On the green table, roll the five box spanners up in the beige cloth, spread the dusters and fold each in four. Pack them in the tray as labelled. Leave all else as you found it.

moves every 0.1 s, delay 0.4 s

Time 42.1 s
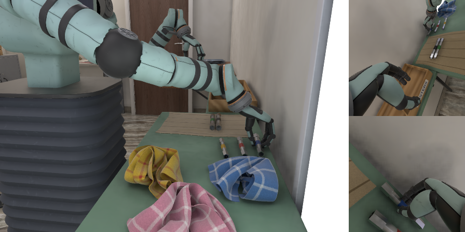C517 R554565419505600499598495483010t513527605i518549605m503550606e471505377 L517524534500600500417500556039t513487604i518434605m504435605e449532554

R480492529498499492500e496510507
R475498536498500491500e496515515
R473499540499500491500
R473500541499500491500
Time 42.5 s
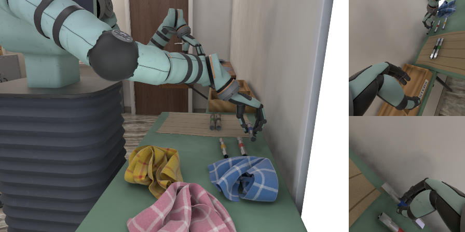C517 R548558428516599498598484485010t513527605i518549605m503550606e469508376 L517524534500600500417500556039t513487604i518434605m504435605e449532554

R473500540499500491500
R473500540499500491500e492517529
R473500540498500491500e492514532
R475502539498500492500e491513534
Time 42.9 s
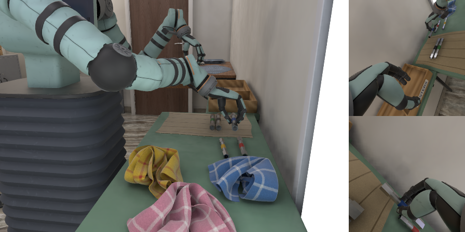C517 R537558445530595495594470485010t513527605i518549605m503550606e466516384 L517524534500600500417500556039t513487604i518434605m504435605e449533554

R482509536499500493500e493509534
R491515530500500495500
R497513517
R500508504
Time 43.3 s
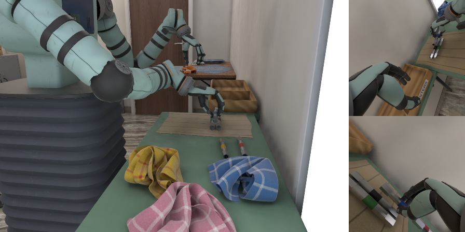C517 R528559461541591493590459486010t513527605i518549605m503550606e462523398 L517524534500600500417500556039t513487604i518434605m504435605e449532554

R500506498
R500505498
hold
hold
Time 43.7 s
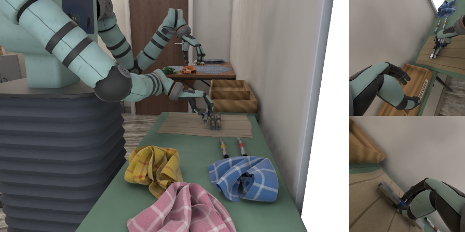C517 R525565472546588492587453486010t513527605i518549605m503550606e460524407 L517524534500600500417500556039t513487604i518434605m504435605e449533554

hold
R499499499500500499500t500509497i500494498m500497498
Rt499500500i500499500m500499500
Rt500499500i500501500m500501500
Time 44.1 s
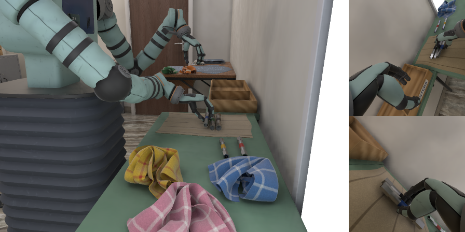C517 R525567471546589493588454486010t513527605i518549605m503550606e460525408 L517524534500600500417500556039t513487604i518434605m504435605e449533554

Rt500499500i500502500m500502500
Rt500499500i500503500m500503500
Rt500498500i500503500m500503500
Rt500497500i500505500m500504500
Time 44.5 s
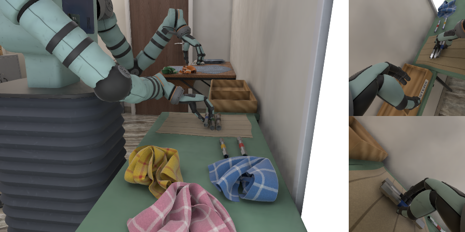C517 R525567471547588493587453486012t513525605i518550606m503550606e460525408 L517524534500600500417500556039t513487604i518434605m504435605e449533554

Rt500498500i500503500
R499498499
hold
Rt500501500
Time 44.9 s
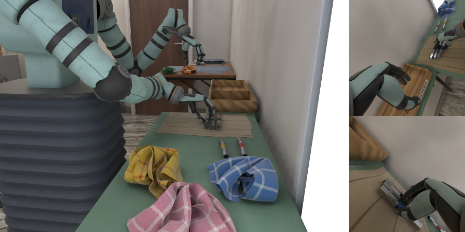C517 R525567471546588493587453486017t513524605i518553606m503553606e460525408 L517524534500600500417500556039t513487604i518434605m504435605e449533554

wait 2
R496494500500500501500
R494488499500500502500t500499500i500501500m500501500
R497485495501500504500
R500485492501500505500
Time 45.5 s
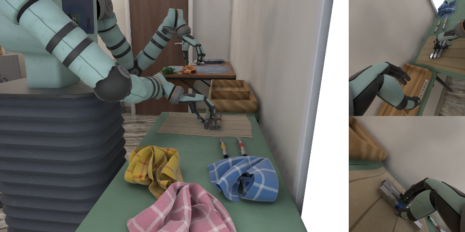C517 R525567471546588493587453486020t513523605i518555606m503556606e460525408 L517524534500600500417500556039t513487604i518434605m504435605e449533554

R502485491500500505500t500498500i500502500m500502500e506494491
R503486488501500505500
R507491476501499507500
R513497463501499508500
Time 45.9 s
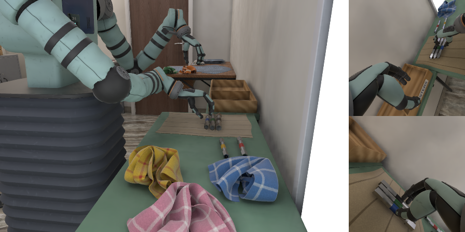C517 R524561470541591494590458486022t513522605i518556606m503556606e460525405 L517524534500600500417500556039t513487604i518434605m504435605e449533554

R515499458501499508500e507489466
R515500457501499508500e507486466
R515500457501500508500e505486468
R515500458501500509500
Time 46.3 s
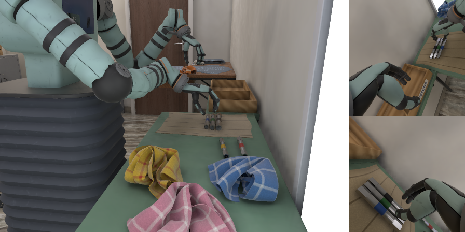C517 R527558459532595495594468487025t512521605i518558606m503558606e462522395 L517524534500600500417500556039t513487604i518434605m504435605e449533554

R515499458501499509500
R514499457502499508500
R514500457502499508500
R515501459501499508500e503482480
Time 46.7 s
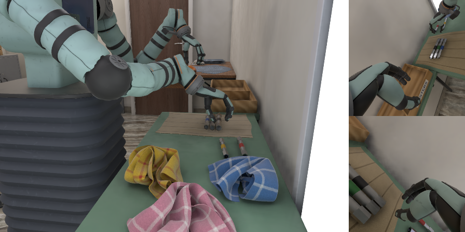C517 R535559438517598497598482487025t512521605i518558606m503558606e464516380 L517524534500600500417500556039t513487604i518434605m504435605e449533554

R512509466501500508500e504486489
R509516474501500507500
R505514486
R500510496
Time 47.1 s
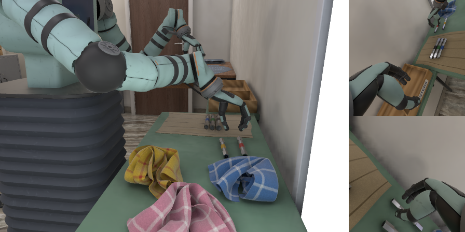C517 R541561420505600500599495489025t512521605i518558606m503558606e465509369 L517524534500600500417500556039t513487604i518434605m504435605e449533554

R498509500
R499508500
R499504500
hold
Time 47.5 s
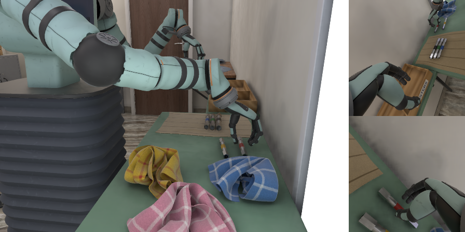C517 R543567415500600500599500489025t512521605i518558606m503558606e465508369 L517524534500600500417500556039t513487604i518434605m504435605e449533554

hold
Rt500505500i500496500m500496500
Rt500507500i500494500m500494500
Rt500507500i500493500m500494500
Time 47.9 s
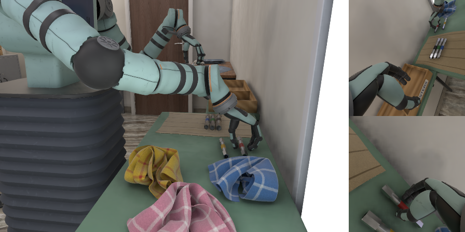C517 R543569415500600500599500489025t512521605i518558606m503558606e464509370 L517524534500600500417500556039t513487604i518434605m504435605e449533554

Rt500507499i500493499m500494499
Rt500507499i500493499m500494499
Rt500502500i500499500m500494500
Rt501506498i499497499m500499499
R499499499t501512496i499494497m501498498
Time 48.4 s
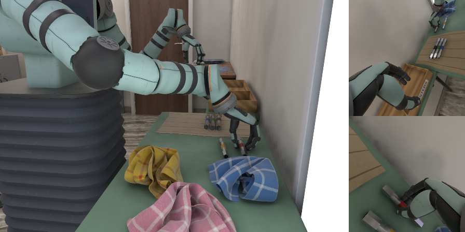C517 R543569416500600500599500489012t512527605i518551606m503551605e464509370 L517524534500600500417500556039t513487604i518434605m504435605e449533554

Rt502518493i499490496m501497497
Rt502518494i500489496m500495498
hold
Rt502516494i499489496
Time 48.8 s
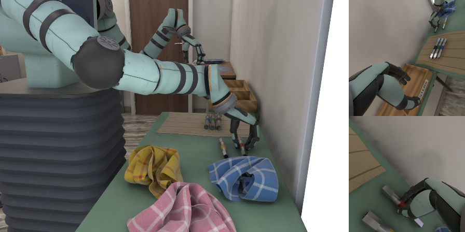C517 R543569415500600500599500489010t512528605i518549605m503550605e464509370 L517524534500600500417500556039t513487604i518434605m504435605e449533554

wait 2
R498489501
R497480504500501500500
R495479511
R494481519499501501500
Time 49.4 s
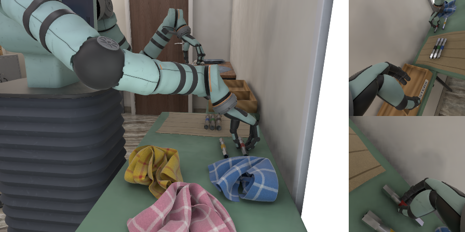C517 R543569415500600500599500489008t512529604i518550605m503550605e464509370 L517524534500600500417500556039t513487604i518434605m504435605e449533554

R494482523
R493484525500501500500
R492490530e508500518
R492495537500501500500e510502525
